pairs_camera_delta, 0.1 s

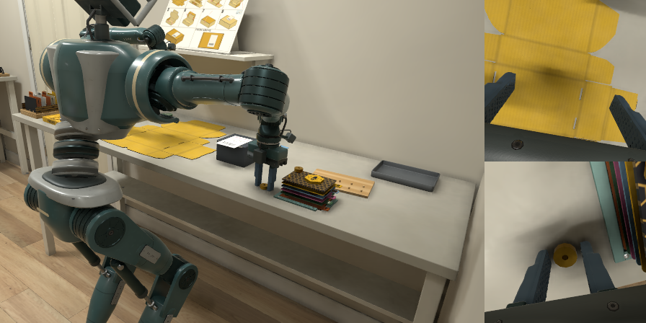R 65 66 1064, -6 93 35, 75 28 -60, 36. L -273 -281 1397, 18 77 62, 81 24 -53, 110. Base. Camera 1251, 5 -93 -35

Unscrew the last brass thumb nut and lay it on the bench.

R: position x=+1 y=-10 z=-4 rotation rx=-0.6 ry=+2.4 rz=+0.6 grip=+3
